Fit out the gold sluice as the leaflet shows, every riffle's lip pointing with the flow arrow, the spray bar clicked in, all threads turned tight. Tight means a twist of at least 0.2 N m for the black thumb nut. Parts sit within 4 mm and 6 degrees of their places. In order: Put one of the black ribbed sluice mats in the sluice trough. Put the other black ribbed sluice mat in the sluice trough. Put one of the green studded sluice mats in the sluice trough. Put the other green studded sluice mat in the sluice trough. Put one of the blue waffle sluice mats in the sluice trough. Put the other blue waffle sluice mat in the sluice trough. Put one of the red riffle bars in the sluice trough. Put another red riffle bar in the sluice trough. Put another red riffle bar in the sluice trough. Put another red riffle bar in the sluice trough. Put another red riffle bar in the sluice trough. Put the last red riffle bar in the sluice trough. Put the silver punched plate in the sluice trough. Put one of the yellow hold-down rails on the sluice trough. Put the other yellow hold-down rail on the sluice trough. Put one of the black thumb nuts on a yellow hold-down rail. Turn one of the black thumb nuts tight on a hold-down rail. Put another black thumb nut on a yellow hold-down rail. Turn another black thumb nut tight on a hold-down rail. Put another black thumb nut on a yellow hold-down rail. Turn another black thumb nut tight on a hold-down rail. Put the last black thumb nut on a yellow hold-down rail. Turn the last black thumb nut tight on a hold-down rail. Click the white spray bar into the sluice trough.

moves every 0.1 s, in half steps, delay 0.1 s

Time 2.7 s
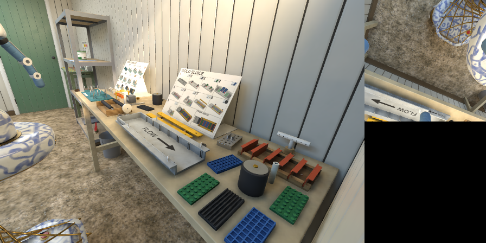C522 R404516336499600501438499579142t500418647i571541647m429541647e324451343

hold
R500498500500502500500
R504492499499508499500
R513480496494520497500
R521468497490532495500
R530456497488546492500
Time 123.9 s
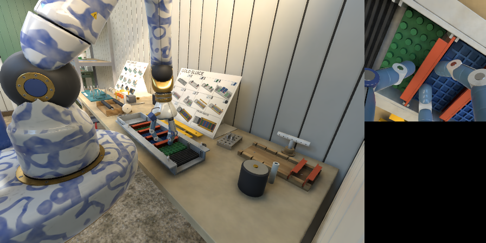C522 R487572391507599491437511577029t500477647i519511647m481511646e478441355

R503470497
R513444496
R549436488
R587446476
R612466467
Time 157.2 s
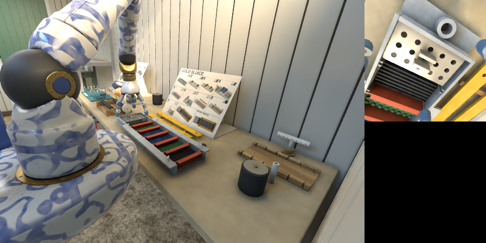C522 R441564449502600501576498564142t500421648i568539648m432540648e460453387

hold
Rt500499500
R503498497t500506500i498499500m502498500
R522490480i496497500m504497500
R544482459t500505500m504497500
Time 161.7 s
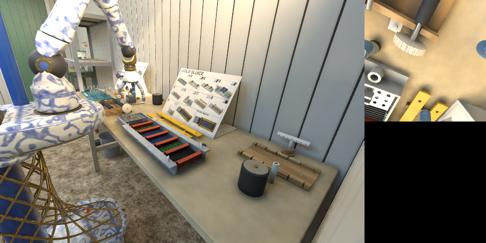C522 R428558490500600500580500561135t500424646i565538646m435538646e413437434

B502533501
B502528500
B501523500
B501518500
B501513500
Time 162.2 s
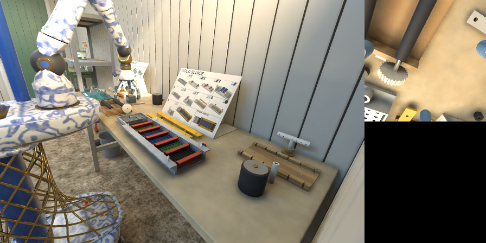C522 R418558503500600500579500561135t500424646i565538646m435538646e403437448

B501507500
hold
hold
hold
hold
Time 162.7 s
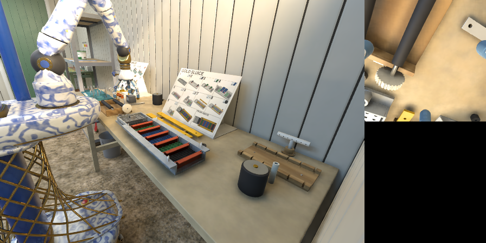C522 R417558505500600500579500561135t500424646i565538646m435538646e401437451

R512496492t500506500i496497500m505497500
R525492483t500511500i491495500m510494500
R539490475t500512500i489494500m511494500
R551490467t500508500i489494500m511494500
R558490460t500505500i489494500m511494500
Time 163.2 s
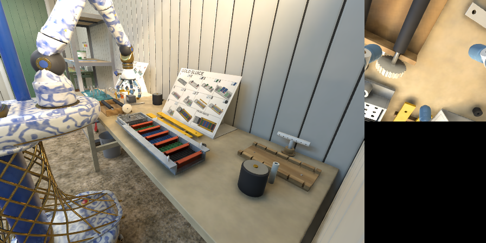C522 R423556501500600500579500561112t500435647i556532646m445532646e402437448

R564492457t500504500i489494500m511493500
R565494456t500506500i489494500m511494500
R564494457t500508500i489494499m511494498
R564496457t500509500i490494494m511494493
R563498456t500509500i490494491m510494490
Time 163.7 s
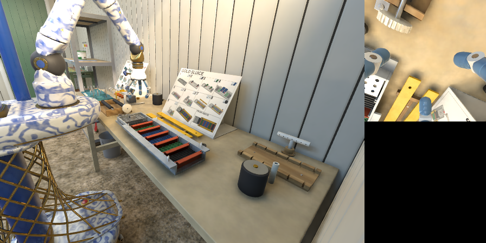C522 R440554489499600501579500561080t500445647i539523646m462522645e406437441

R564498457499500499500t500509500m504497494
R564498457t500511495i496497494m504498494e525512477
R563500456t500512491i497498495m503498496e526514476
R563500456t500511488e525516477
R563502456499502499500t500507496i497498498m503498498e525518480
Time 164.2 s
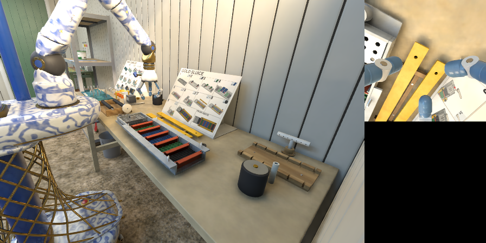C522 R458554478499600500579501561053t500463640i529517634m472516634e412440434

R563504456t500502502i494497497m506497497e526520481
R563506456499500499500t500498502i500500499m499500500e529522481
R562510458t500501495i502501500
R561514457t500501495m497502501
R561518457
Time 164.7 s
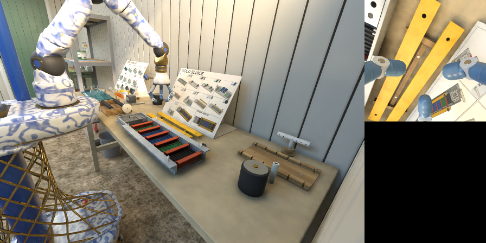C522 R475556466499600500579501561048t500467635i527516633m473515633e420446429

R560522458t500500499
R558528460
R557534461
R552540465
R542540469
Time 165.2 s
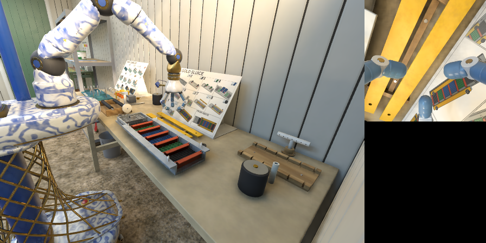C522 R491563455499600500580501561049t500467633i528516633m472516633e430456425

R532538476499500499500
R523530484
R516522491
hold
R501502499
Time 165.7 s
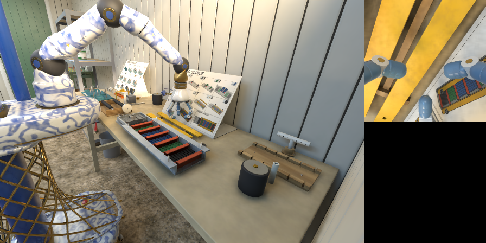C522 R498572450499600500580501561049t500467633i528516633m472516633e436465423

hold
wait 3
R499498501
hold
R499500501
hold
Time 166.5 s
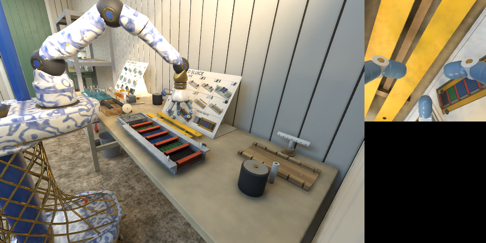C522 R498572450500600500580500561049t500467633i528516633m472516633e436465423

hold
R494516503
R488528505501502501500
R491520505
R496508501500500500500
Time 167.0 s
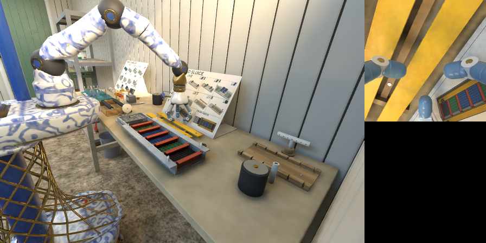C522 R496575451499600500580501560049t500467633i528516633m472516633e437466424

hold
hold
R501504499
R501508499
R500516500
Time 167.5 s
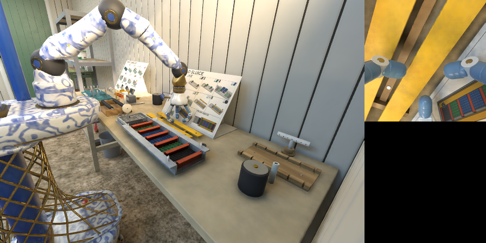C522 R496577451499600500580501560049t500467633i528516633m472516633e437466424

R500518500e507514496
R500512500e506512495
hold
hold
Rt500505500i495497500m505497500
Rt500511500i491495500m509494500
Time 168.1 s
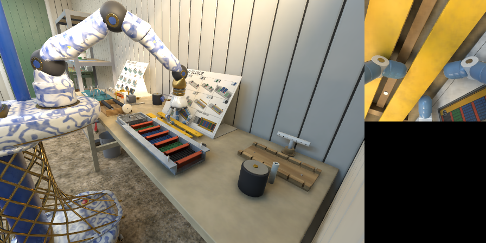C522 R496579451499600500580501560049t500467633i528516633m472516633e438469423

Rt500501500i498499499m502499499
Rt500502497i496497497m504497496
Rt500505495i493495494m507495493
Ri493495495
Rt500509497i492494497m508494497
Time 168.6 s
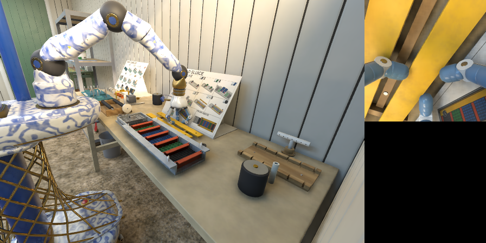C522 R496580451499600500580501560038t500470632i522514631m478514631e438469423

Rt500510497i495494498m505494498
Ri496493498
Rm503493498
hold
R500498500
R500492500
R500486500i498492496m502492497
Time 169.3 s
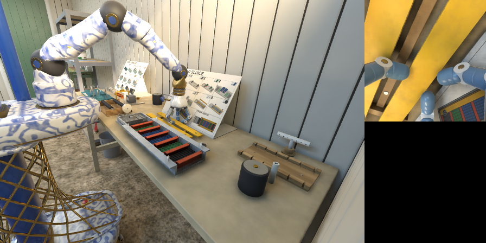C522 R496579451499600500580501560034t500471633i518514631m482514631e438469423

R500482500
R500484500
Ri496495498m504495497
R500496500
hold
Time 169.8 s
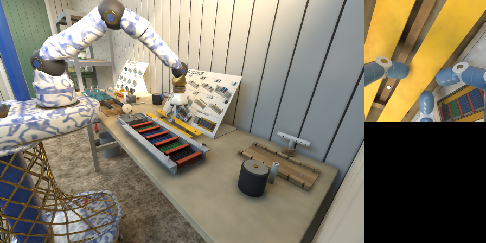C522 R496576451499600500580501560033t500470634i518513630m482513630e437467423

hold
R497470494499512501500
R493440487499526501500
R485422478500542500500
R481416471500552503500
